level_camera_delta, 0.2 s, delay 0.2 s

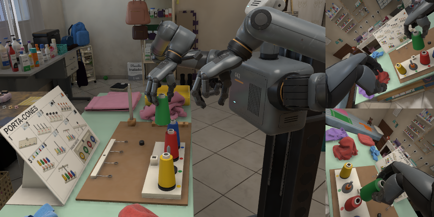R -14 355 967, -2 100 -1, -85 -2 -53, 35, tips 18 19 123, 26 71 125, 6 70 125, -14 43 57. L 124 282 750, 0 100 0, 100 0 8, 34, tips 17 -21 124, 26 -72 124, 6 -73 125, -13 -40 66. Camera 623, -1 37 93, 100 3 0

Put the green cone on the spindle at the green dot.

R519514426500469500485t501520495i499489498m500490497r500500500 L500500500500500500500t500500500i500500500m500500500r500500500
